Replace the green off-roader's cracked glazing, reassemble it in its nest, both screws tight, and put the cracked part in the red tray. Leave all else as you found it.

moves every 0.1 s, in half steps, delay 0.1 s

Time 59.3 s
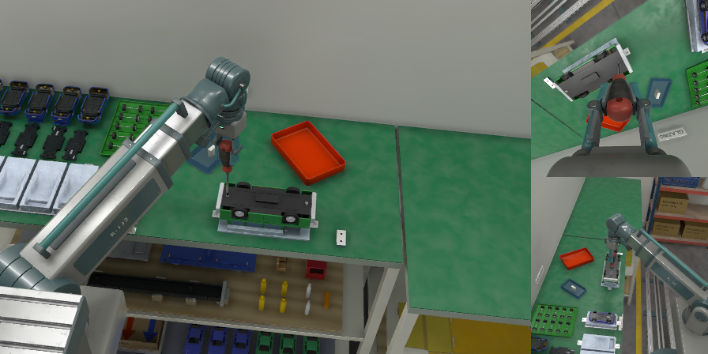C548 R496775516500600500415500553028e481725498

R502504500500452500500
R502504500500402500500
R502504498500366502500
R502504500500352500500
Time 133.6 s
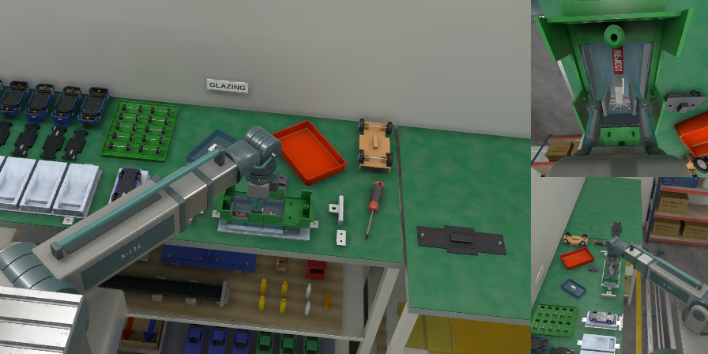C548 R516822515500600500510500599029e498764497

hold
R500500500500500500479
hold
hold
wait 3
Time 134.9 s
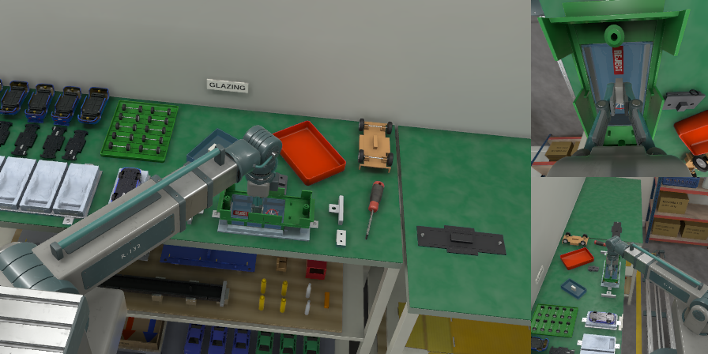C548 R516821515500600500510500599010e498763497

R500434500
R500432500
R504430506500502500500
R514432519500508500500
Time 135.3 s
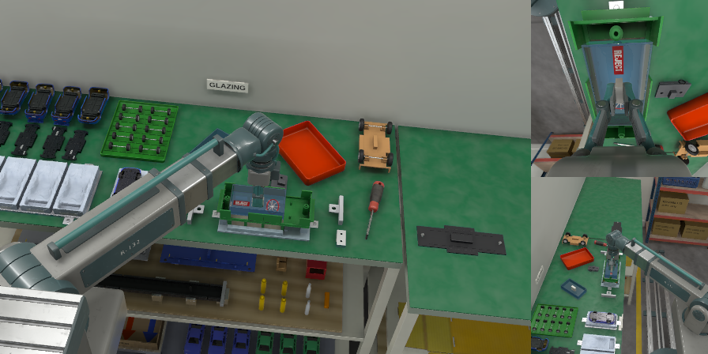C548 R516810515500600500510500599010e498754497

R530446548500518500500
R551466580500532500500
R569488609500546500500
R581502626500558500500
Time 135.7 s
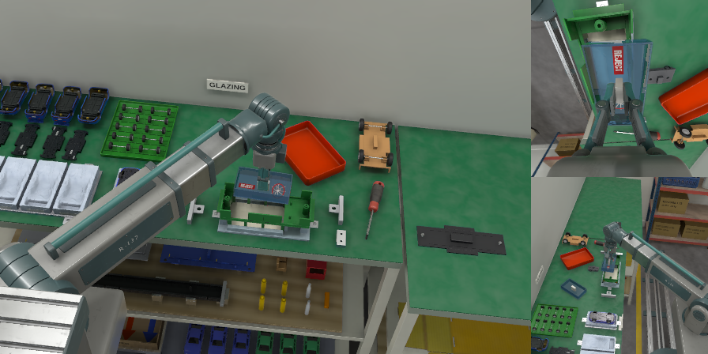C548 R520800521500600500519500598010e502746504

R583510634500566500500
R585514635502572500500
R583516636502572500500
R583516632502570500500
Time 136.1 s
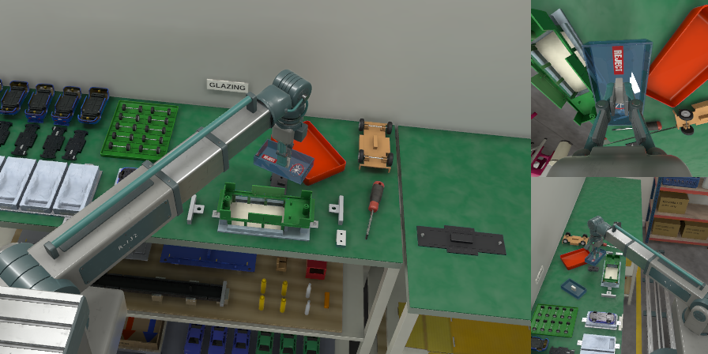C548 R534801543500600500553500585010e517747525

R576522622500562500500
R567534607500552500500
R553544584500538500500
R535550557500524500500
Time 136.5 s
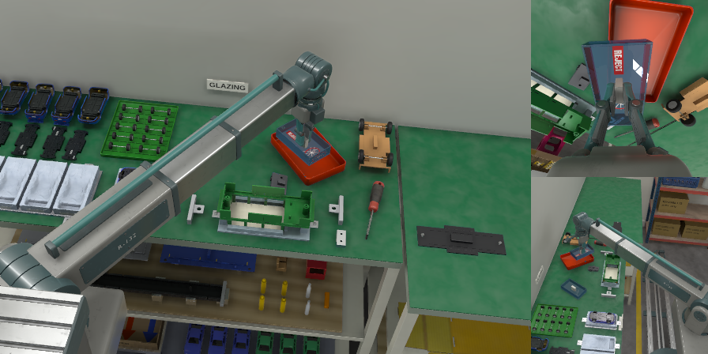C548 R547805564500600500581501559010e531750546

R519542531502514498500
R509528513
hold
R502502500500500500500
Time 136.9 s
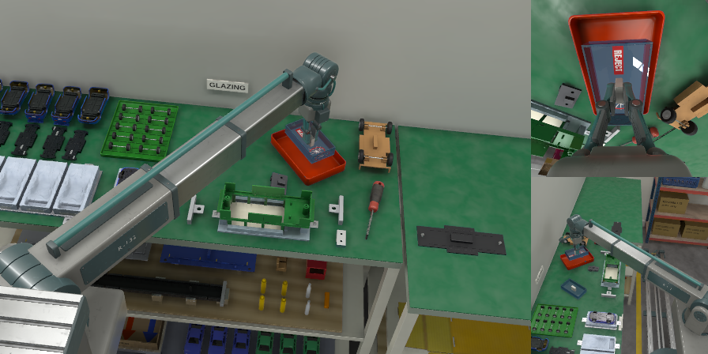C548 R552812571500600500587500549010e535756553

hold
hold
R498514500
R498530500
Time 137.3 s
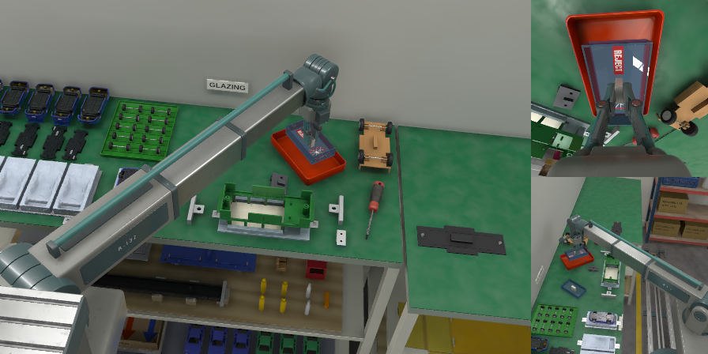C548 R552813571500600500587500549010e535756553

R498542500
R500544500
R500544500
R500538500
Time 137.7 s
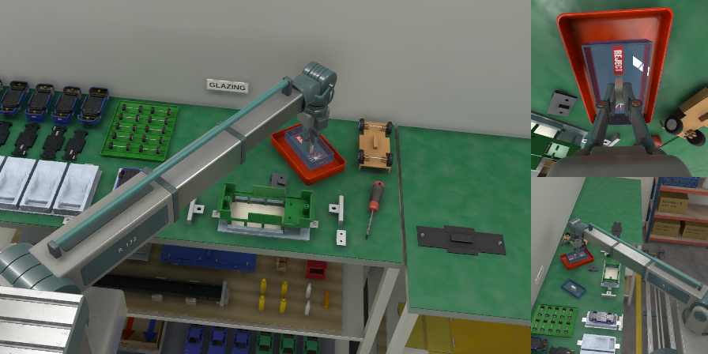C548 R552820571500600500587500549010e535762553

R500526500
hold
hold
hold
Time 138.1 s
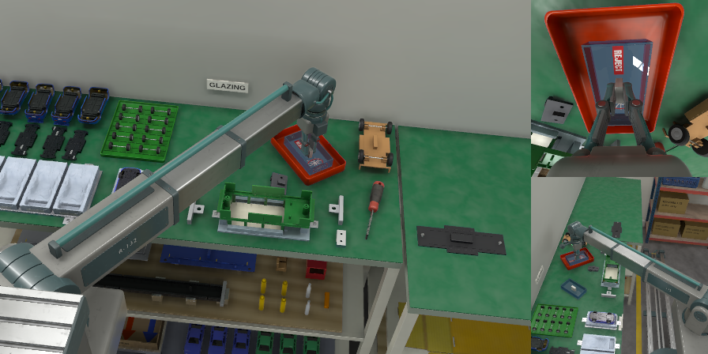C548 R552824571500600500587500549010e535766553

R500500500500500500519
hold
hold
hold
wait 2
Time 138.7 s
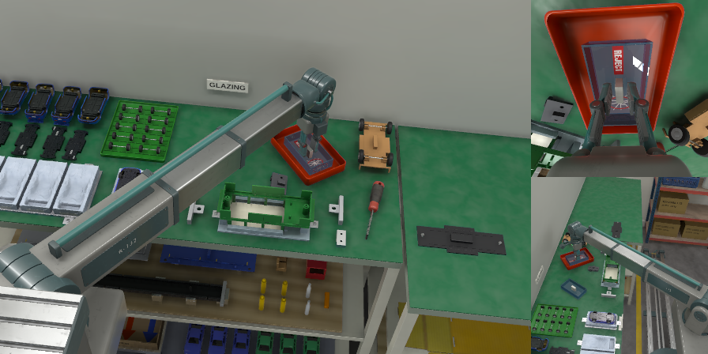C548 R552824571500600500587500549029e535766553

R500498500
R500480500
R496458500500498500500
R478438500500482500500
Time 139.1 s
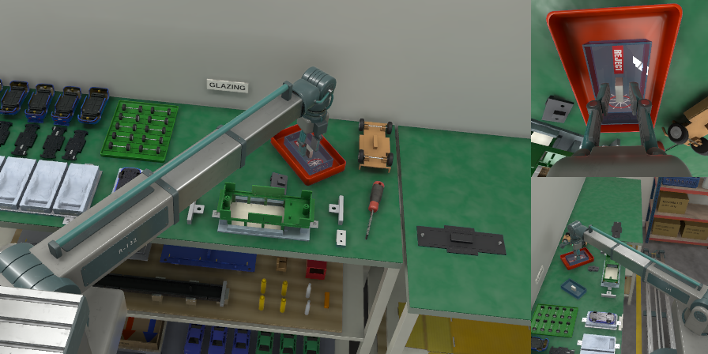C548 R552822572500600500587500549029e535765553

R454432500500462500500
R418442499500432500500
R391460497500408500500
R375476498500390500500
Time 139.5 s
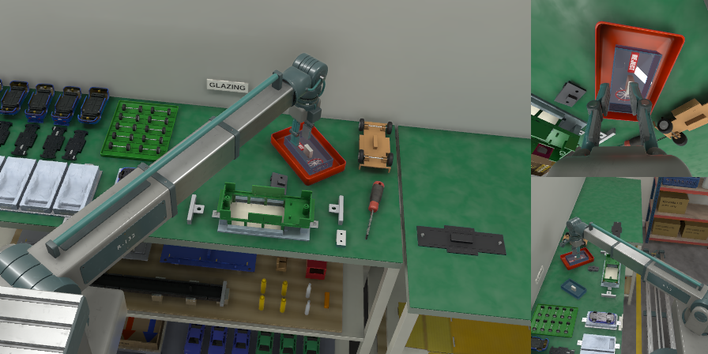C548 R543812571500600500571500570029e529756552

R373486496500382500500
R375492498500376500500
R377494498500374500500
R375494498500374502500
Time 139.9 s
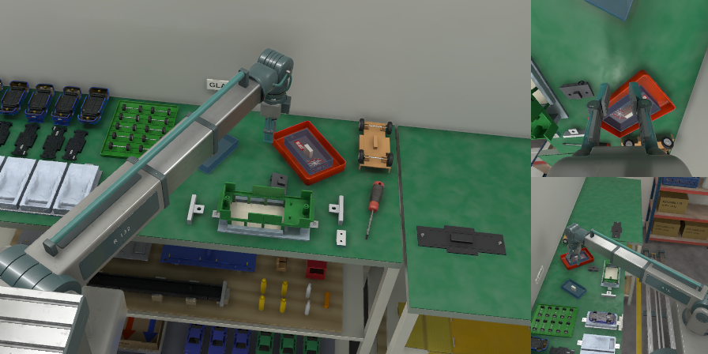C548 R522809571501600500510500599029e509753551

R371494497500376502500
R367492497500382500500
R367494497500392500500
R389502497500418500500
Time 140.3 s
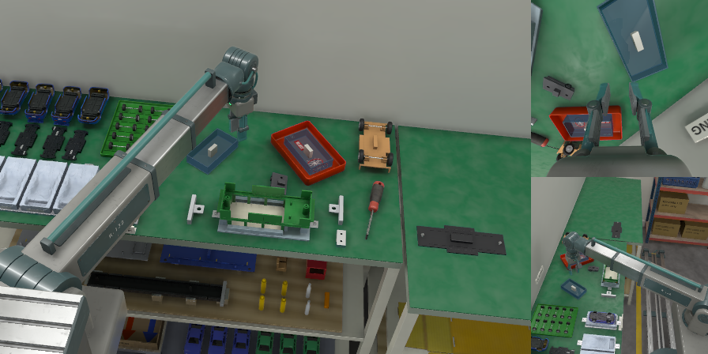C548 R500808571500600500443500582029e490753549

R420512499500446500500
R456514500
R480510500
hold
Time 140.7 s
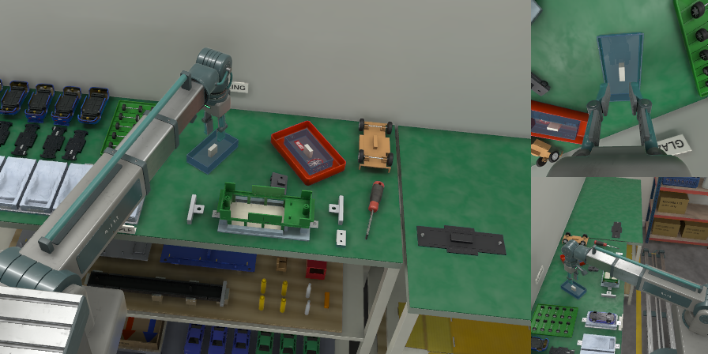C548 R487810570501600501420500561029e476754548

hold
hold
R498524500498498502500
R496548500
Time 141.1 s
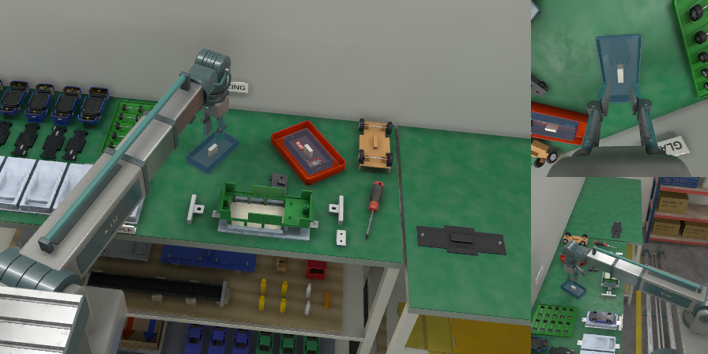C548 R486810570500600501420500560029e475754547

R496564500500498500500
R498562500
R498554500
R500546500
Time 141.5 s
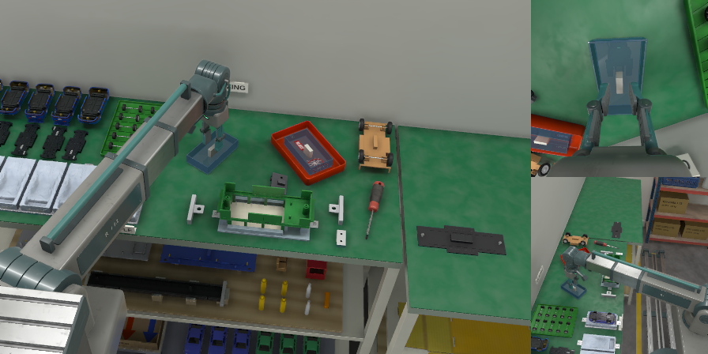C548 R486820570500600500420500559029e475762548

R500530500
R500516500
hold
hold
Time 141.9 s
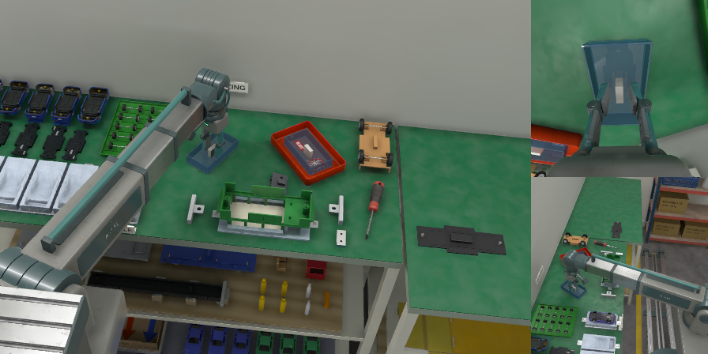C548 R486825570500600500420500559029e475767548

hold
R500500500500500500479
hold
hold
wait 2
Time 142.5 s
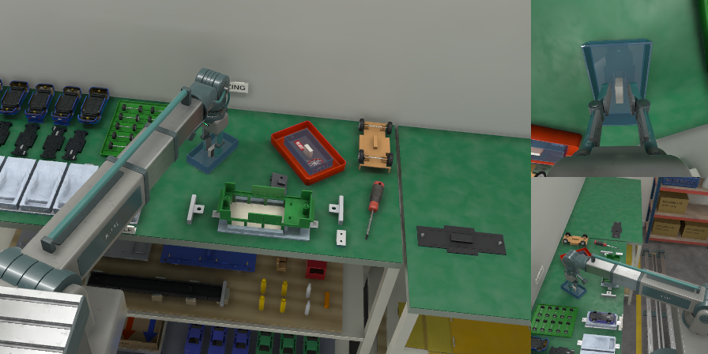C548 R486825570500600500420500559021e475767548

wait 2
R500498500500500500497
R500488500
R500472500500502500500
R502452496500506500500
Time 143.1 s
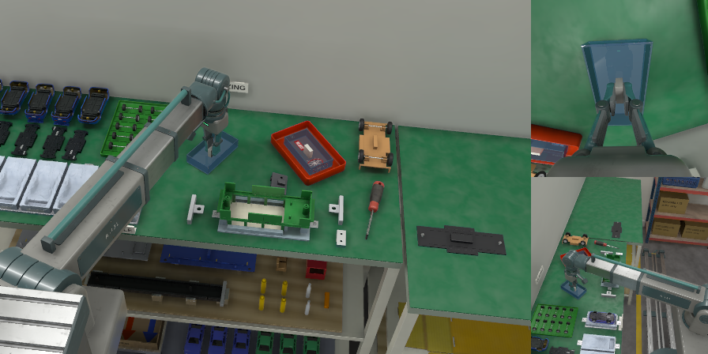C548 R486824570500600500420500559010e475767548

R505436492500512500500
R510426481502520500500
R517420468502526500500
R528424450504536498500
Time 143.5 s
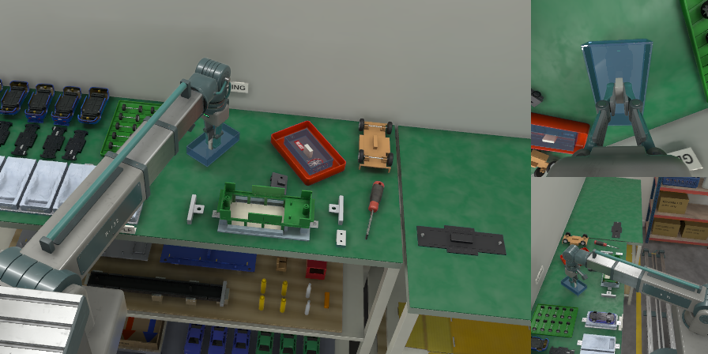C548 R487815569500600501423500564010e475758546

R540432428504544498500
R553446407506554498500
R561462389506560498500
R568474376506566500500
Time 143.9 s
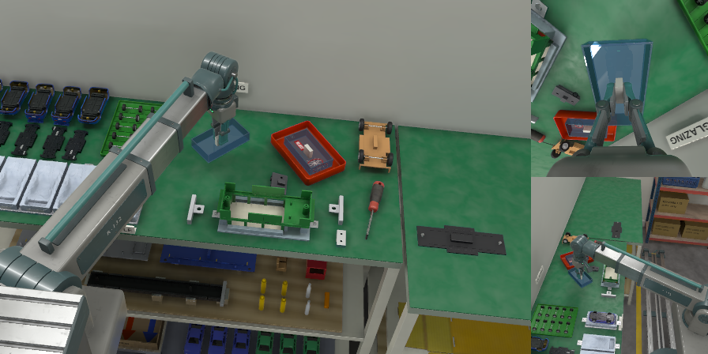C548 R493803558502600503441499581010e479748535

R571482370508570499500
R573484367508570499500
R571486370508566499500
R568496376506556500500
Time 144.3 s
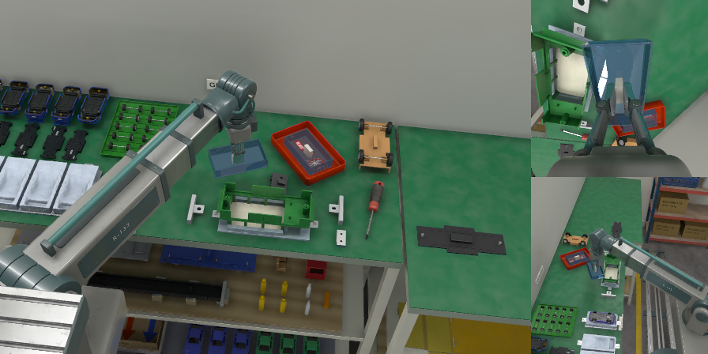C548 R504799537504600507477495597010e487745514

R561510389506546500500
R547528414504532500500
R530546445502520500500
R516556475
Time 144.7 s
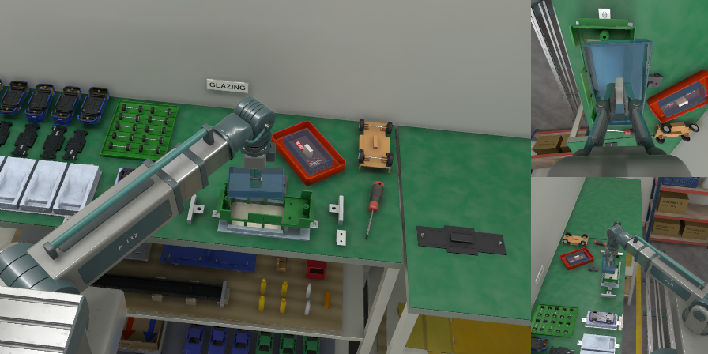C548 R515800518506599509506490599010e494746495

R505556492
R502544498
R500526500
hold
